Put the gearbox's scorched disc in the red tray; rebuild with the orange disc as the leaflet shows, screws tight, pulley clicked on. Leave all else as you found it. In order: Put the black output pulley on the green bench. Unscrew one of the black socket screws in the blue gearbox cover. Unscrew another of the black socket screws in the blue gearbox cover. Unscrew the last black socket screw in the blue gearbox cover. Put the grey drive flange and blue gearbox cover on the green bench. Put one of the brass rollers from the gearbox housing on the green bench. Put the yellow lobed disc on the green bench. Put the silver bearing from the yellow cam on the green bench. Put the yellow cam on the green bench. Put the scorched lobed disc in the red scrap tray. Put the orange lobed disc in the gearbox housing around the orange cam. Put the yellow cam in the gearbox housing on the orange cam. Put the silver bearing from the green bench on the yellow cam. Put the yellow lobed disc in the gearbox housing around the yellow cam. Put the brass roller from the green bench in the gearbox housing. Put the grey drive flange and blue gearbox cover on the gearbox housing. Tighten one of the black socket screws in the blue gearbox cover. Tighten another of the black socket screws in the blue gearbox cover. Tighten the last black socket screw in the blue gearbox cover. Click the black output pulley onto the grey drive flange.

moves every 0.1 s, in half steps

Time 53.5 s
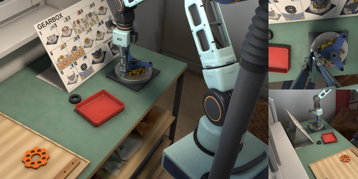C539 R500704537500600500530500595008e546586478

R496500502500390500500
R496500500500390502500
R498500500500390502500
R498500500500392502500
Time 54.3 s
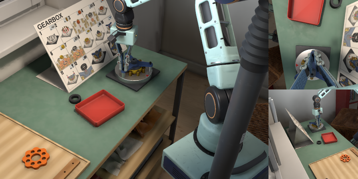C539 R500703537500600501402500521008e557589486

R500500498498436500500
hold
R500500498500498500500
hold
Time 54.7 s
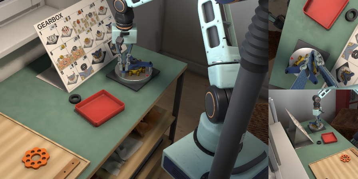C539 R500703537500600500400500492008e559591488

R500500498500500500514
R500500498498500500507
hold
hold
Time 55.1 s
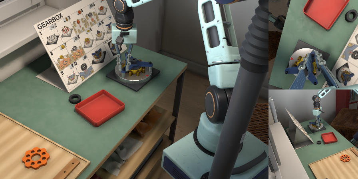C539 R499703537500600500400500492015e559591488

R502500500500508500500
R502500500502550500500
R500500500502592500500
R498500500500610500500
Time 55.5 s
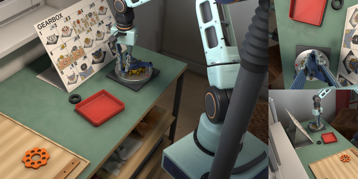C539 R500704537500600500408500538015e556589486

R500500502500616500500
R500500500500614500500
R500500498500614500500
R500500500500614500500
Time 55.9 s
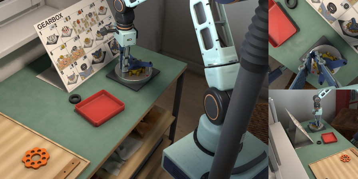C539 R500704537500600500470500595015e550587481

R500500500500614500500e479496487
R498500500500614500500
R500500500498616500500
R500500500498616500500
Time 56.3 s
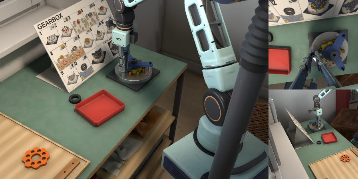C539 R500704537500600500553501585015e545586478

R500500502500616500500
R498500500500616500500
R500500498500614500500
R500500500500614498500
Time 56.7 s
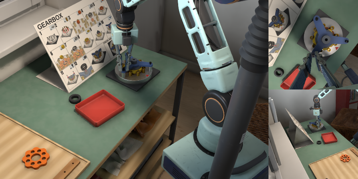C539 R500704537500600500597500524015e540586474

R500500500500614500500
R500500500500614500500
R500500500498614500500
R498500500498614500500
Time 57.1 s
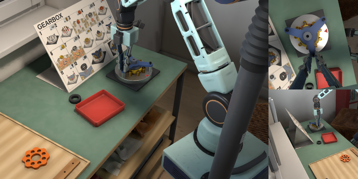C539 R500704537500600500581500441015e534586470

R500502500500614500500
R500500500500616500500
R500500500500616500500
R500500502500614498500
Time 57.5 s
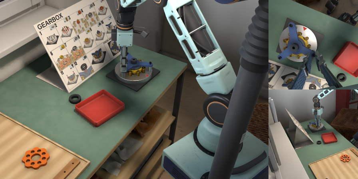C539 R500704537500600500507500400015e528588466

R500502500498606498500
R500502500500566500500
R500500500500522500485
hold
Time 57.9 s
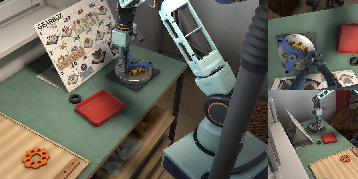C539 R499704537500600500457500410011e523589464

R500500500500500500500
hold
R502500500500492500500
R502500500500450500500
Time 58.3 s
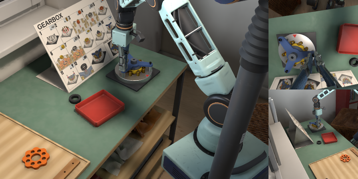C539 R499704537500600500463500407008e524589464

R502500500500408500500
R502500500502388500500
R502500500502386500500
R502500502500386500500
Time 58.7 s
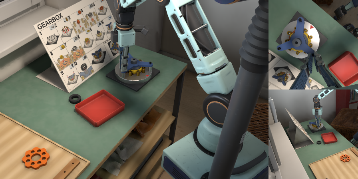C539 R499704537500600501534501406008e529587467

R502500502500386500500
R502502504500384500500
R502502504500384500500
R500502504500384500500
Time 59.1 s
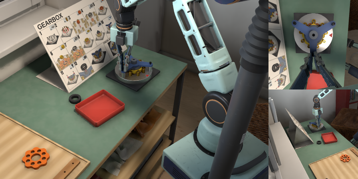C539 R500703537500600500597500476008e535586471

R500502504502386502500
R500502504502386502500
R498502504500386500500
R498502504500384500500
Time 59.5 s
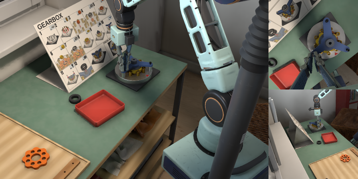C539 R500703537501600499581500559008e541586475

R498502504500384502500
R498502504502386502500
R496502502502388502500
R496502502500386500500
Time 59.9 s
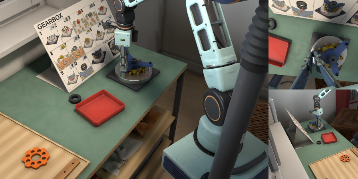C539 R500703537500600500507500600008e547586479

R496502502500386500500
R496502500500384502500
R498502500500384502500
R498502500498386502500
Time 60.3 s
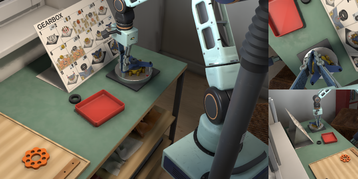C539 R500703537501600500436500577008e552588483

R498502498498386500500
R498502498500386500500e533514525
R498502498500392502500
R500502498498434502500
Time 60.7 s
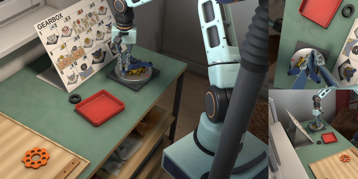C539 R500703537500600501400500496008e559590488

R500502498498478500500
hold
hold
R500502498500500500514
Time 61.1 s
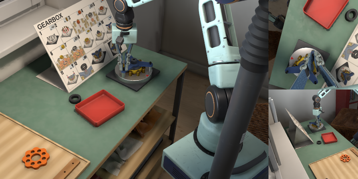C539 R500703537500600500400500492008e559591489

R500502498500500500507
hold
hold
R500500500500526500500
